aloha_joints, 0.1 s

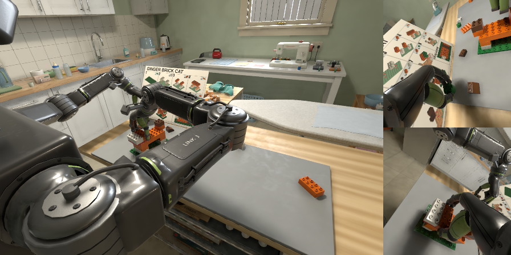R joints 87 14 -86 93 88 -56 0, 431 120 92, 0 2 -100, 18 98 2, 57, tips 15 10 124, 24 82 125, 7 82 124, -10 43 56, -22 41 51. L joints 73 36 -46 47 89 -83 -58, 626 299 81, 1 -3 -100, -48 88 -3, 23, tips 15 -29 124, 24 -67 125, 7 -68 125, -10 -43 56, -22 -41 51. Torso joints 374. Base. Camera 0 -407 490, 72 47 -51, 52 -86 -6
[1.270, 0.624, -0.795, 0.821, 1.547, -1.449, -1.004, 0.24, 0.015, -0.029, 0.124, 0.024, -0.067, 0.125, 0.007, -0.068, 0.125, -0.010, -0.043, 0.056, -0.022, -0.041, 0.051, 1.520, 0.238, -1.495, 1.629, 1.531, -0.971, -0.002, 0.60, 0.015, 0.010, 0.124, 0.024, 0.082, 0.125, 0.007, 0.082, 0.124, -0.010, 0.043, 0.056, -0.022, 0.041, 0.051, 0.374, 0.000, 0.000, 0.000]

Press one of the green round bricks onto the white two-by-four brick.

[1.269, 0.626, -0.794, 0.824, 1.548, -1.451, -1.003, 0.09, 0.020, -0.065, 0.107, 0.021, -0.049, 0.119, 0.005, -0.049, 0.117, -0.010, -0.042, 0.056, -0.021, -0.041, 0.052, 1.506, 0.239, -1.506, 1.629, 1.522, -0.963, -0.004, 0.44, 0.018, 0.052, 0.114, 0.022, 0.062, 0.122, 0.005, 0.062, 0.119, -0.010, 0.043, 0.055, -0.021, 0.041, 0.052, 0.373, 0.000, 0.000, 0.000]
